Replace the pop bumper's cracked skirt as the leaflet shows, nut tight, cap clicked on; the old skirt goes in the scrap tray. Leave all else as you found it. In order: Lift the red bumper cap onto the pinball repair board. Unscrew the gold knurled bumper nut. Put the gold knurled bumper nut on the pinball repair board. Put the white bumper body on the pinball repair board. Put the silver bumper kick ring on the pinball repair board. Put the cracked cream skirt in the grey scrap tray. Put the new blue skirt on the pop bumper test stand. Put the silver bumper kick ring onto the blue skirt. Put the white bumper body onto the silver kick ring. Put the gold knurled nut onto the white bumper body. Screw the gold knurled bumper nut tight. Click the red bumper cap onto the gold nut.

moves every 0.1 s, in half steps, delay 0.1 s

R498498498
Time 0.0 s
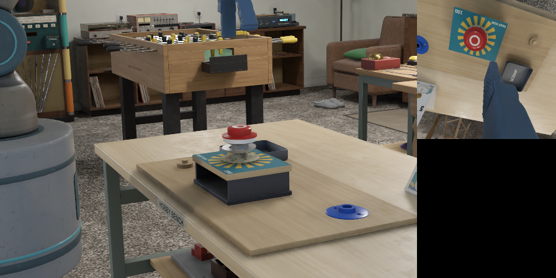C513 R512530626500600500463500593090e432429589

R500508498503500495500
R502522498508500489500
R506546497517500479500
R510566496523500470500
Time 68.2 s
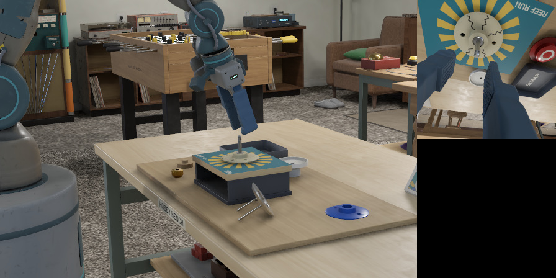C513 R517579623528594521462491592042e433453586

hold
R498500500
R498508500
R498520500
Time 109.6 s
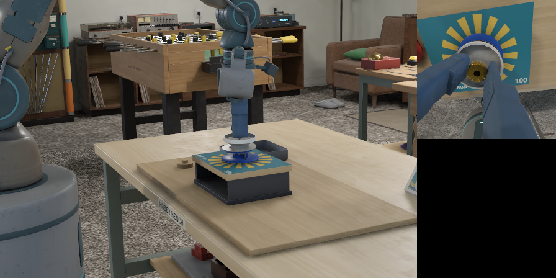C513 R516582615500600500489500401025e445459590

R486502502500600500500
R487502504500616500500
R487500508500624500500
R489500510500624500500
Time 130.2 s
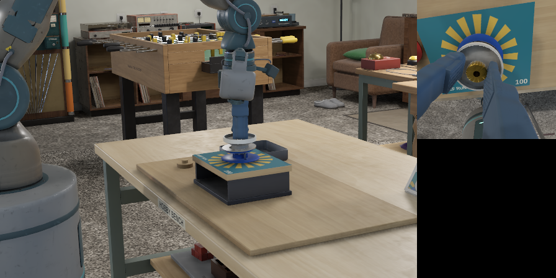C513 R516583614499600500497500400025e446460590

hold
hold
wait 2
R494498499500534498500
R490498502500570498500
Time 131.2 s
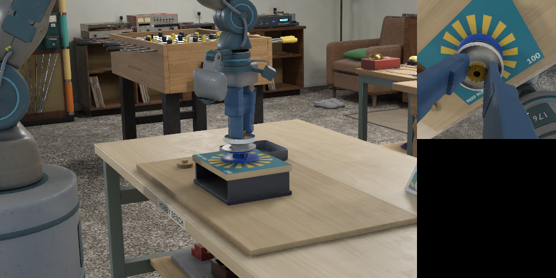C513 R514583615500600500429500429025e444459590

R494500511500622500500
R496500513498624500500
R498500512498624498500
R502500512498624498500
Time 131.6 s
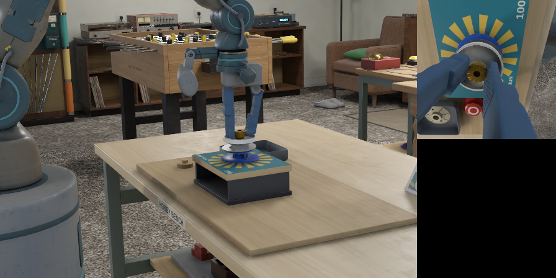C513 R513583617500600500400500499025e444459591

R504500512500624498500
R508500509500624498500
R509500507500622498500
R511500504500622498500
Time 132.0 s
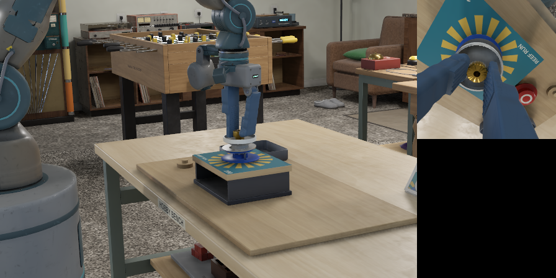C513 R514583620499600500445499584025e445460592

R512498502498624498500
R512498500498624498500
R512498496498624498500
R511498494496624499500
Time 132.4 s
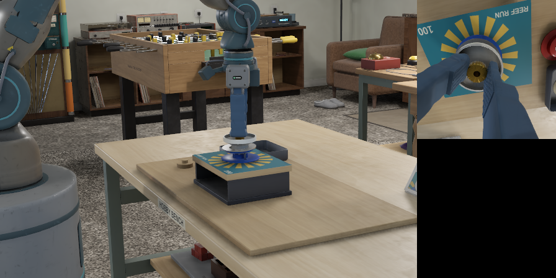C513 R516583621499600501530499595025e447461592

R509498491496624499500
R508498489496622499500
R504498487496622501500
R502498486496624501500
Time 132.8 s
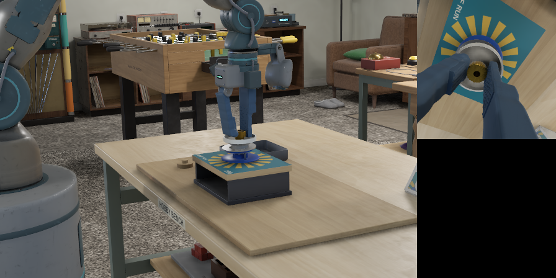C513 R519583619500600501593500537025e447461592

R500498486496624501500
R496498487496620501500
R494498489498608500500
R494498491498588502500
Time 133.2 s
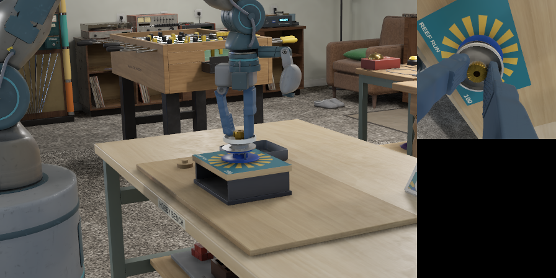C513 R519583617500600501592500461025e447461591

R495498495498552502500
R497498496498520502510
hold
R499498496
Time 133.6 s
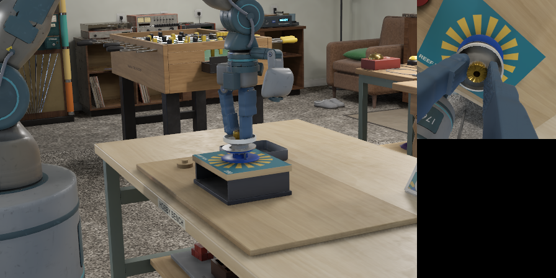C513 R518583616500600500568500427025e447460591

R500498498
hold
hold
hold
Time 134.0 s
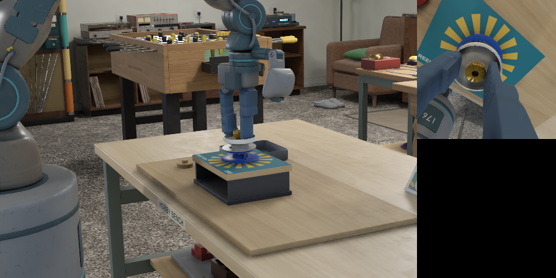C513 R519584615499600500568500427035e447461591

R498498498
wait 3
R502494502500466498500
R505492505502430500500
R506490511502400500500
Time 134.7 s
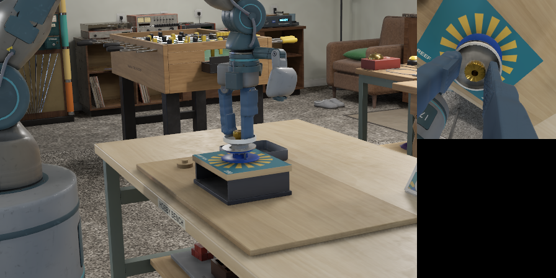C513 R519583615500600500579500439035e447461591

R504492513502386500500
R501494516500378500500
R497496517500376500500
R492498515502376500500
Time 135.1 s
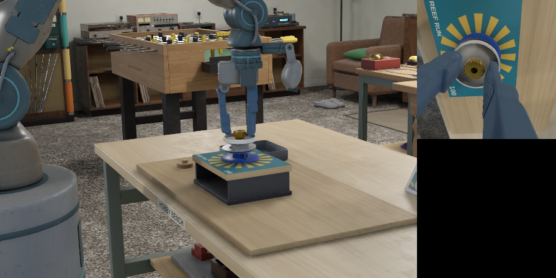C513 R520582618500600500599500515035e448461592

R488498514502376500500
R485498510502378502500
R483498509500378502500
R483498505502376500500
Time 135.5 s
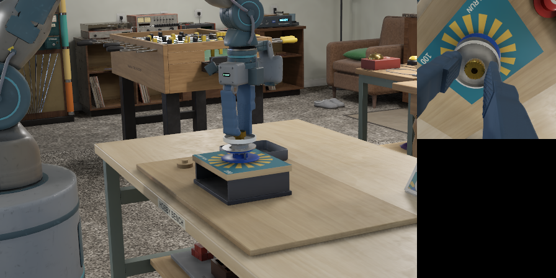C513 R517582621500600500541500591035e447461593

R480496501502376500500
R481496495502376500500
R483498493500376502500
R484498490500378502500
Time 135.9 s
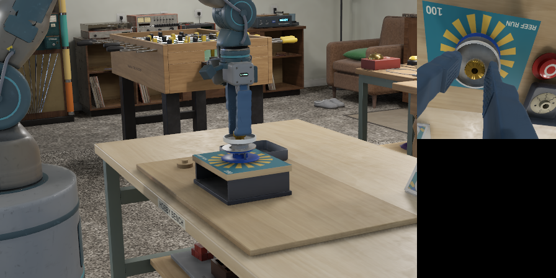C513 R514582621500600500454500589035e444459592

R486498488500378502500
R489498484500376500500
R493498483502376500500
R495498483500376500500
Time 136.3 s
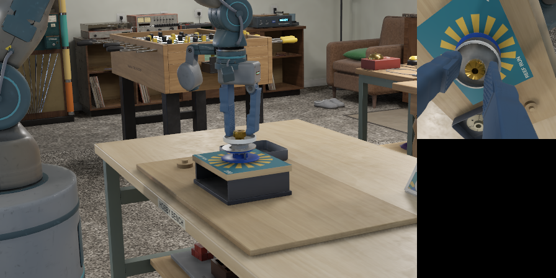C513 R512582618500600500402500521035e442458591

R499498482500376500500
R505498483500376500500
R510498484500378502500
R510500488500378500500
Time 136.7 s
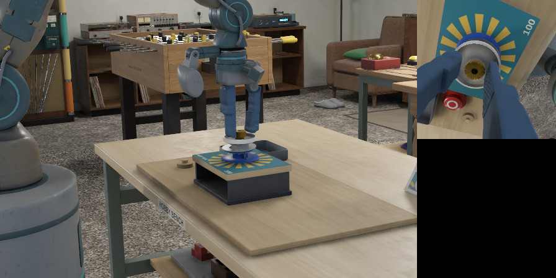C513 R513582615500600500422500437035e443458590

R513502492500378500500
R512504498500392500500
R511504502500412500500
R505500503500448500500
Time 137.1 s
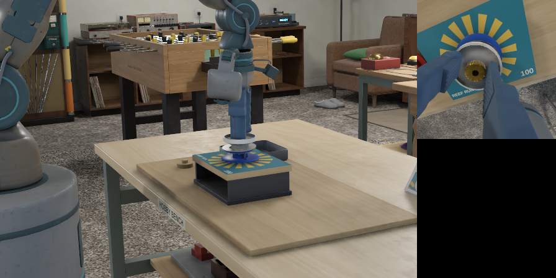C513 R516583614499600500481500402035e445459590

R500498500500480500465
hold
hold
hold
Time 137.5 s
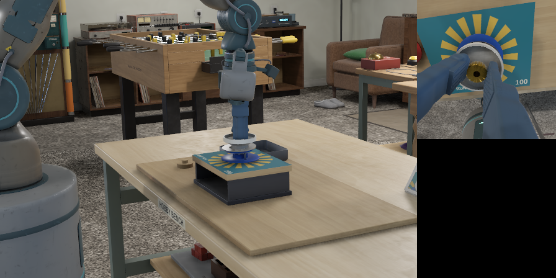C513 R516583614499600500497500400025e446460590

hold
hold
R496498499502528498500
R492498501500560498500
R490498502500590498500
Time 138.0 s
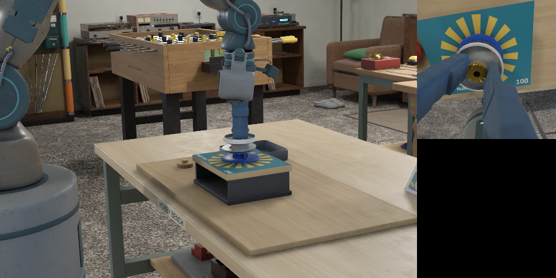C513 R516583615500600500484500401025e445459590

R488498504500606500500
R489498506500614500500
R489498508500618498500
R491498509498618498500
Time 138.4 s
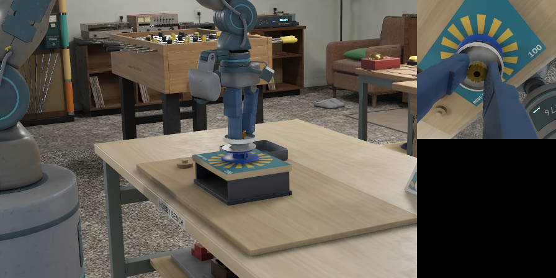C513 R514583615500600500427500431025e444459590

R494498511500618500500
R498498512500618500500
R500498512500618500500
R504498512500618498500
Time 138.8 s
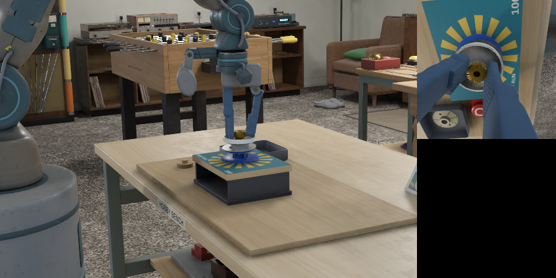C513 R513583618500600500402500520025e444459591

R506498511500616498500
R508498509500616498500
R509498507500618498500
R511498504498618498500
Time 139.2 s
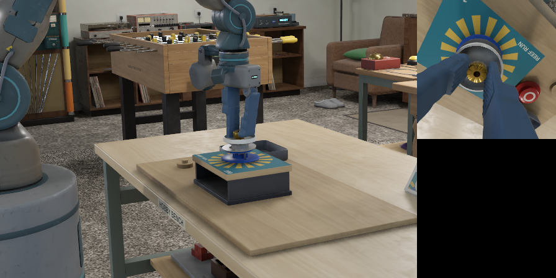C513 R514583620499600501450499586025e445460592

R512498502498618498500
R512498500498618498500
R512498498498614498500
R509498494498598498500
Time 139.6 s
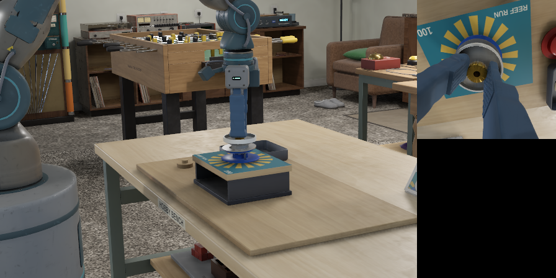C513 R516583621499600501521499598025e446461592

R507498495498578498500
R503498495498548500500
hold
R498498498500506500500
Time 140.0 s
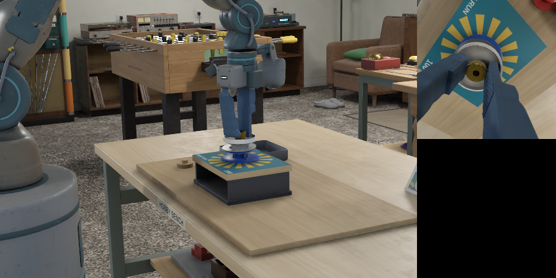C513 R518583620500600501569500572026e447461592

hold
R498498498498504500510
R498498498498502500508
hold
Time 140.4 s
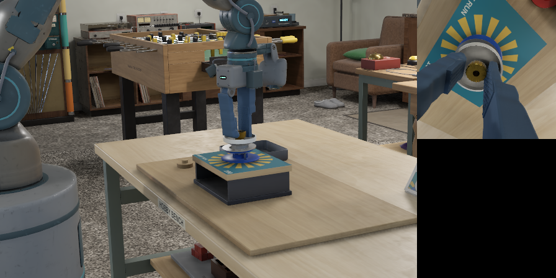C513 R518583620500600500570500571036e447461592

hold
R498496498
R500482500
R501464504500500500534
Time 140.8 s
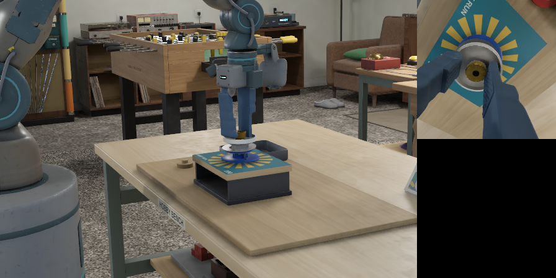C513 R518583620499600500570500571034e447461593

R495454517500492498500
R485460535499478494500
R474480563496456490500
R465498587496438487500
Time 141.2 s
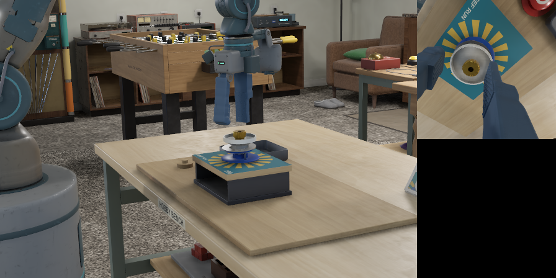C513 R516575627504600499558499581068e441458594

R461512597497428484500
R462518593499422482500
R465524587503420483500
R467528584505420483500
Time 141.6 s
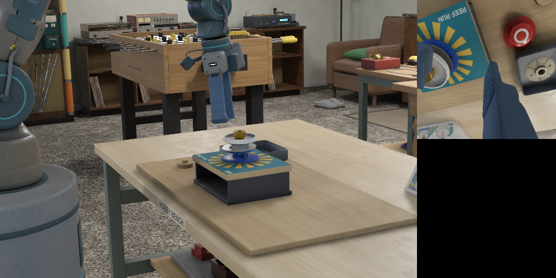C513 R509579645514599501514497599068e437458600

R469540582508420485500
R468552580510420484500
R472570567512426488500
R478578550513436490500
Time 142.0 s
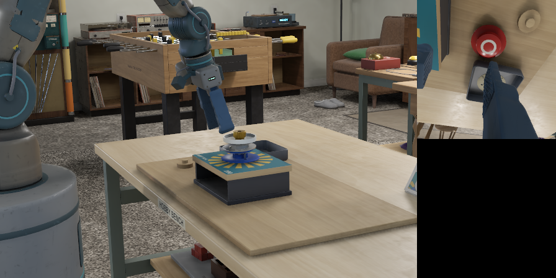C513 R502590664520596518452494588068e437461608

R488572526511456494500
R495552509508476497500
R498528498
hold
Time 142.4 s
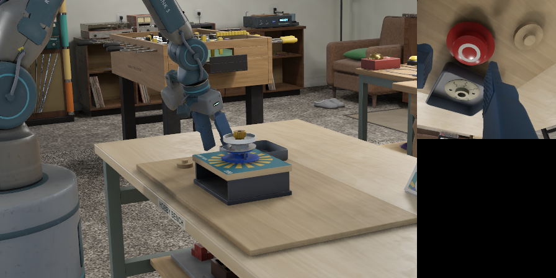C513 R500602668519595527434492575068e443466612

hold
hold
hold
hold
R500504498
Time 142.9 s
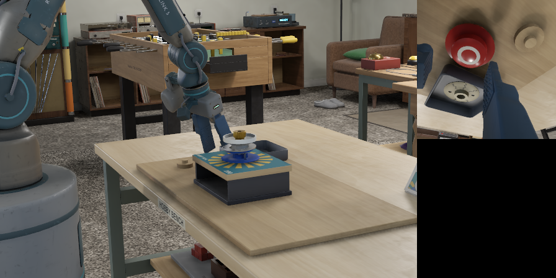C513 R500602668519595527435492575068e444466612

R502510500
R502518500
R500522498
R499520496
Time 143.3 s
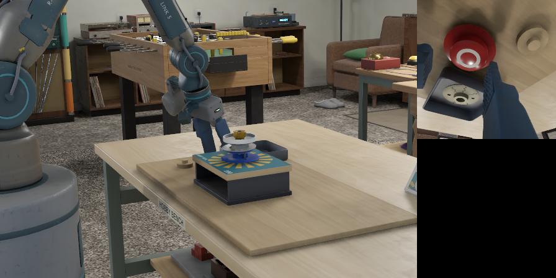C513 R501606668518595527435491575068e446468614

R501514496
R499506496
hold
hold
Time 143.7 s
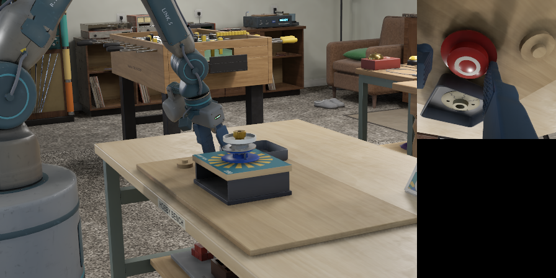C513 R501608667519595527435492575068e447469615

R500498498
R500498498500500500460
R500498498500500500460
R500496498500500500460
R500498498500500500460
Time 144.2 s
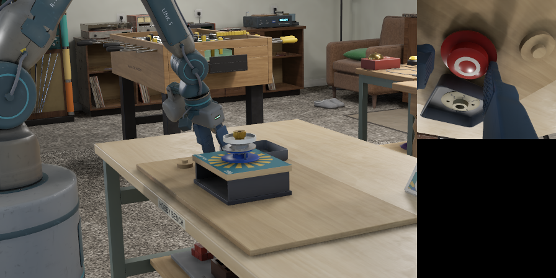C513 R501608667519595527435492575051e447469615

R500498498502500500490
R498498498502500500490
R498494498500500500490
R498480498
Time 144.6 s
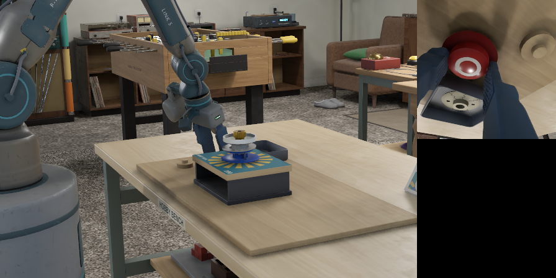C513 R501608667519594527435491575051e447469615

R499462496
R501434492500504500500
R504412487500510500500
R508398474500514500500
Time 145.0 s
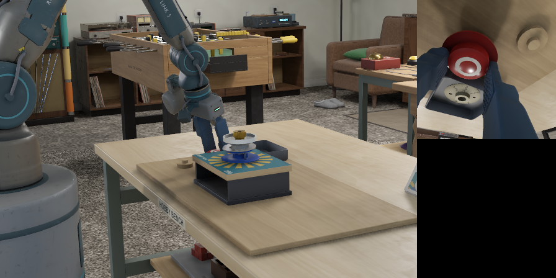C513 R501599667519594527436491576051e441463609

R512400462500516500500
R517410445500518500500
R523424427500520500500
R528444410498520500500
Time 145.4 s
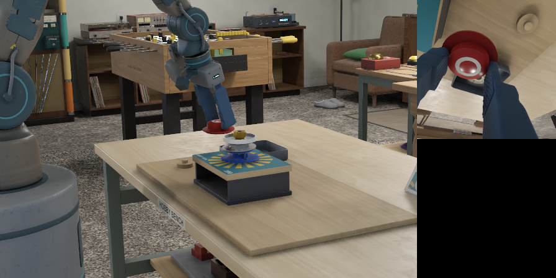C513 R504580658522594525446491583051e431455598

R533464402498518500500
R534480395500516500500
R532488396500516500500
R527496406498514500500
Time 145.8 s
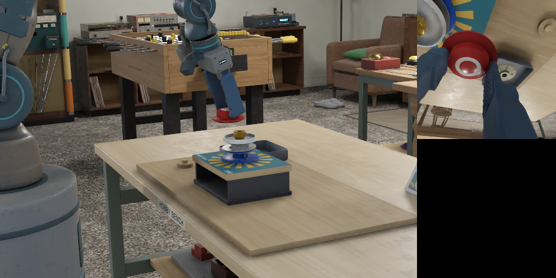C513 R510573641524594523455490589051e429453590

R522506423498510500500
R513520453
R505526479
R499518496498502498500
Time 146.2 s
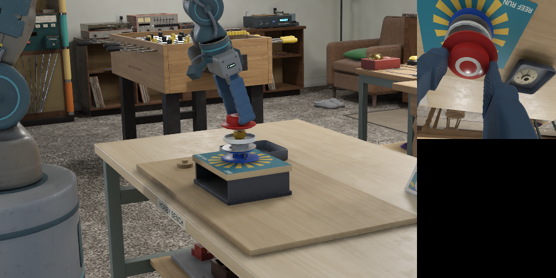C513 R515575625525594521462490592051e431453586

hold
hold
hold
R500504498
